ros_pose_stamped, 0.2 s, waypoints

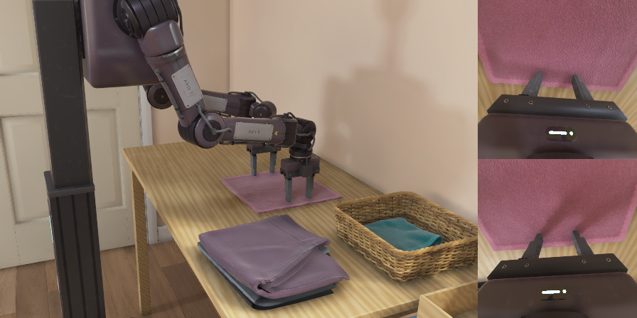R 539 -108 22, 0 0 -100, 100 0 0, 60. L 539 133 22, 0 0 -100, -100 0 0, 60. Base. Camera -202 -1309 623, 39 86 -33, 91 -41 1
right_pose: {position: {x: 0.5390, y: -0.1081, z: 0.0223}, orientation: {x: 0.706, y: 0.708, z: 0.000, w: 0.001}}
right_gripper: {position: 0.0601}
left_pose: {position: {x: 0.5388, y: 0.1327, z: 0.0220}, orientation: {x: 0.708, y: -0.706, z: -0.001, w: 0.002}}
left_gripper: {position: 0.0600}
base: {forward: 0.0000, left: 0.0000, turn_left: 0.000}

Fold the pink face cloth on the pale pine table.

right_pose: {position: {x: 0.5393, y: -0.1079, z: 0.0154}, orientation: {x: 0.706, y: 0.709, z: 0.000, w: 0.001}}
left_pose: {position: {x: 0.5391, y: 0.1329, z: 0.0149}, orientation: {x: 0.708, y: -0.706, z: -0.001, w: 0.002}}
